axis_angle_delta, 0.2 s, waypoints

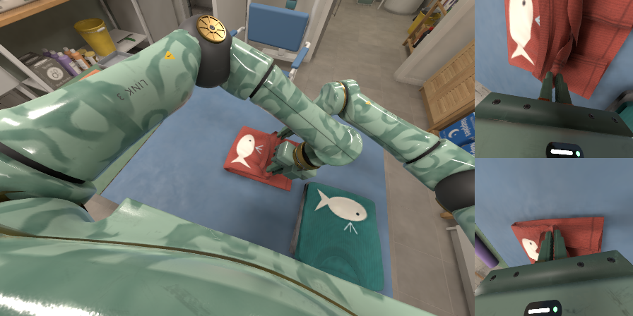R 539 -15 849, 1 45 -89, -2 -89 -45, 4. L 391 -13 851, 1 46 -89, -2 -89 -46, 8. Base. Camera 153 21 1299, 47 16 -87, 32 -95 0

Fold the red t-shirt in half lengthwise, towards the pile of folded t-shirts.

right position: 0.0 -0.4 -0.7; rotation: 0.99 -0.15 -0.05 0.9; gripper: 0.0
left position: -0.1 -0.4 -0.7; rotation: 0.98 -0.22 0.02 0.9; gripper: 0.7
base: 0.0 0.0 0.0
